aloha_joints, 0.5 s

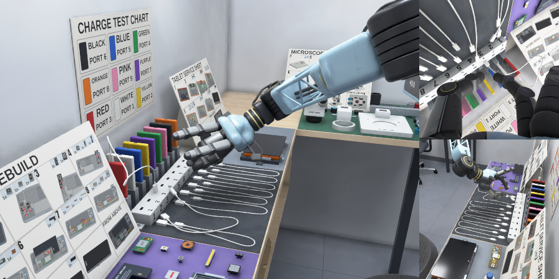R joints -56 85 -61 127 -19 -74 29, 748 67 127, 78 21 -59, 27 74 61, 17, tips 0 -22 176, 30 123 159, 0 19 178, -30 125 157. Torso joints 596. Base. Camera 640 1054 574, 7 -93 -36, -100 -8 1
[-0.972, 1.479, -1.072, 2.219, -0.327, -1.286, 0.506, 0.11, 0.000, -0.022, 0.176, 0.030, 0.123, 0.159, 0.000, 0.019, 0.178, -0.030, 0.125, 0.157, 0.596, 0.000, 0.000, 0.000]

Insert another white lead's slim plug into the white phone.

[-0.911, 1.582, -0.997, 2.074, -0.232, -1.238, 0.487, 0.11, 0.000, -0.022, 0.176, 0.030, 0.125, 0.157, 0.000, 0.019, 0.178, -0.030, 0.125, 0.157, 0.597, 0.000, 0.000, 0.000]
